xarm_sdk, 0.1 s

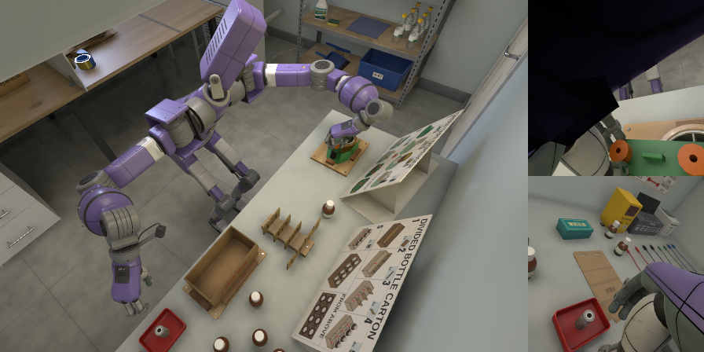R 419 -620 176, 0 0 -100, 57 -82 0, 40, tips 15 20 125, 23 74 125, 6 74 125, -10 40 66. L 545 195 93, 0 0 -100, 85 52 0, 20, tips 13 -29 124, 23 -66 125, 5 -62 124, -10 -43 56. Base. Camera 794 -569 935, -38 46 -81, 80 60 -3
right.set_servo_cartesian([419.2, -620.0, 176.1, 179.9, 0.3, 35.0])
right.set_gripper_position(351)
right.move_thumb(14.9, 19.5, 124.6)
right.move_index(23.4, 74.2, 125.0)
right.move_middle(6.3, 74.2, 124.9)
right.move_ring(-10.1, 40.4, 66.1)
left.set_servo_cartesian([544.8, 194.7, 93.5, -179.8, -0.2, 121.3])
left.set_gripper_position(176)
left.move_thumb(12.9, -29.2, 123.9)
left.move_index(23.5, -65.9, 124.8)
left.move_middle(5.1, -62.2, 124.5)
left.move_ring(-9.9, -43.4, 55.5)
base.move(0.0, 0.0, 0.0)

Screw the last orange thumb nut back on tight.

right.set_servo_cartesian([419.3, -619.4, 176.5, 179.9, 0.3, 35.0])
right.move_thumb(15.0, 19.5, 124.7)
right.move_index(23.4, 74.3, 125.0)
right.move_middle(6.3, 73.4, 124.8)
right.move_ring(-10.1, 40.4, 66.2)
left.set_servo_cartesian([544.9, 196.5, 102.2, -180.0, -0.1, 132.5])
left.set_gripper_position(193)
left.move_thumb(13.9, -27.8, 123.8)
left.move_index(23.5, -67.8, 124.8)
left.move_middle(5.1, -63.7, 123.8)
